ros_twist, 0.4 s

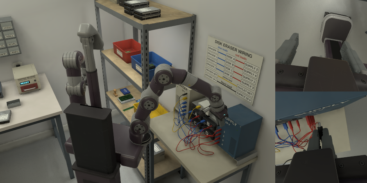R 195 -609 258, 22 -24 -95, -75 -66 -1, 9. L 322 257 241, 0 0 -100, 0 -100 0, 94. Base. Camera -995 -553 1138, 81 29 -51, 31 -95 -4

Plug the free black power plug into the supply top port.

right_twist: {linear: {x: 0.009, y: -0.010, z: 0.010}, angular: {x: -0.02, y: -0.01, z: 0.11}}
right_gripper: {position: 0.000}
left_twist: {linear: {x: 0.000, y: 0.000, z: 0.000}, angular: {x: 0.00, y: 0.00, z: 0.00}}
left_gripper: {position: 0.094}
cmd_vel: {linear: {x: 0.000, y: 0.000}, angular: {z: 0.000}}
